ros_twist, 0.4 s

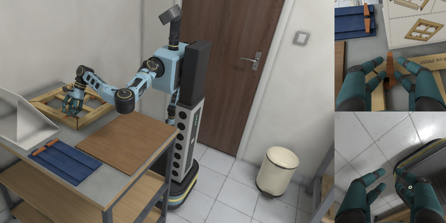R 149 -281 373, 0 0 -100, -83 56 0, 20, tips 19 -18 131, 19 18 131, -19 18 131, -19 -18 131. L 331 566 926, 7 54 -84, 99 -13 0, 27, tips 19 22 131, 19 -22 131, -19 -16 133, -19 16 133. Base. Camera -586 1259 1634, 38 -76 -53, -87 -49 8

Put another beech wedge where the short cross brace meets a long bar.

right_twist: {linear: {x: 0.000, y: 0.000, z: 0.000}, angular: {x: 0.00, y: 0.00, z: 0.00}}
right_gripper: {position: 0.020}
right_thumb: {thumb_x: 0.000, thumb_y: 0.000, thumb_z: 0.000}
right_index: {index_x: 0.000, index_y: 0.000, index_z: 0.000}
right_middle: {middle_x: 0.000, middle_y: 0.000, middle_z: 0.000}
right_ring: {ring_x: 0.000, ring_y: 0.000, ring_z: 0.000}
left_twist: {linear: {x: 0.161, y: -0.120, z: -0.039}, angular: {x: 0.01, y: 0.01, z: 0.10}}
left_gripper: {position: 0.027}
left_thumb: {thumb_x: 0.000, thumb_y: 0.000, thumb_z: 0.000}
left_index: {index_x: 0.000, index_y: 0.000, index_z: 0.000}
left_middle: {middle_x: 0.000, middle_y: 0.000, middle_z: 0.000}
left_ring: {ring_x: 0.000, ring_y: 0.000, ring_z: 0.000}
cmd_vel: {linear: {x: 0.000, y: 0.000}, angular: {z: 0.000}}
